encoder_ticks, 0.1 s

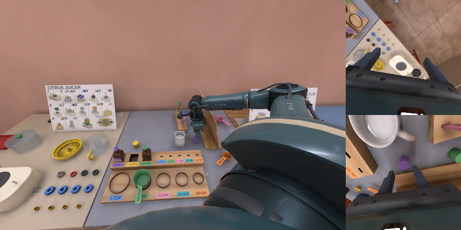R joints 75 81 -96 105 -101 78 -27, 361 -449 74, -9 -11 -99, 80 -60 -1, 46. L joints 126 60 -99 95 -69 111 -142, 420 332 401, -1 0 -100, 0 100 0, 110. Torso joints 484. Base. Head -40 38. Camera 96 -55 565, 61 -50 -61, -64 -77 0
2905,2970,959,3246,896,2939,1744,46,3486,2733,918,3134,1265,3309,429,110,484,0,0,2048,1598,2478

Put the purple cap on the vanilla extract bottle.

2896,2963,955,3236,893,2927,1743,46,3486,2732,918,3134,1265,3308,429,110,484,0,0,2048,1599,2478
